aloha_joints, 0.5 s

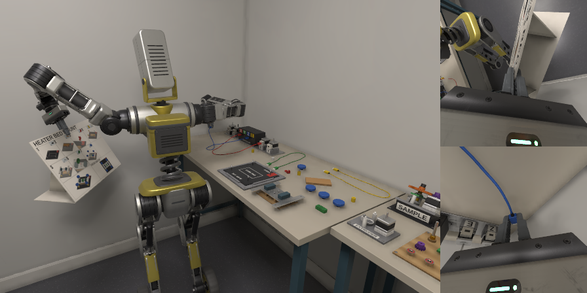R joints 79 62 -75 85 -115 83 -117, 538 -434 89, 28 -23 -93, 65 76 1, 15. L joints 11 134 -28 107 -33 95 138, 219 420 221, -39 -33 -86, 44 75 -49, 3. Torso joints 338. Base. Camera -1192 245 573, 87 -38 -32, -40 -92 0
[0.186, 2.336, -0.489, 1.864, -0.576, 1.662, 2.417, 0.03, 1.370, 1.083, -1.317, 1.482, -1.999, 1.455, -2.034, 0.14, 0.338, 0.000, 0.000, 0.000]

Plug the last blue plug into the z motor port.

[0.184, 2.334, -0.488, 1.860, -0.573, 1.667, 2.415, 0.00, 1.417, 0.994, -1.314, 1.312, -2.054, 1.594, -1.795, 0.00, 0.338, 0.000, 0.000, 0.000]
